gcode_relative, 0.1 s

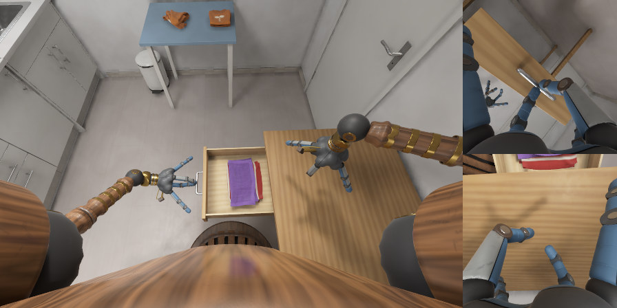R 422 -351 944, 0 0 -100, 71 -71 0, 40, tips 0 -30 179, 146 0 158, 0 29 179, -146 0 157. L 430 205 696, 5 -91 -42, -2 42 -91, 4, tips 0 12 179, 146 0 158, 0 -12 179, -146 0 157. Base. Head 0 63. Camera 97 0 1698, 45 0 -89, 0 -100 0

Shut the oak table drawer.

T1 G91 G1 X0.0 Y0.0 Z0.0 A0.0 B0.0 C0.0 S39.7
T2 G91 G1 X0.4 Y-4.0 Z-0.2 A0.0 B0.0 C0.0 S3.9
